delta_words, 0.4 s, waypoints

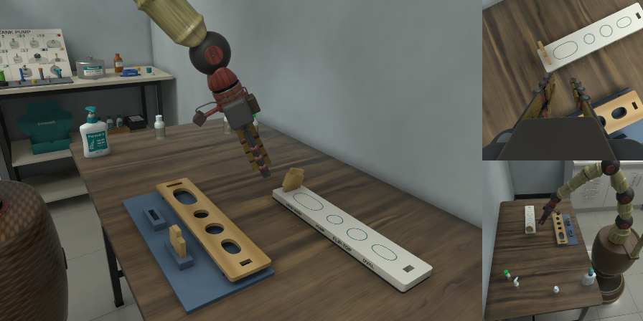R 56 340 724, 41 91 8, 16 1 -99, 34. Base. Camera 465, 1 41 91, 100 -2 0

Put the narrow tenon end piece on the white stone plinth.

R left 81 near 66 cw 27 tipright 1 B500500500
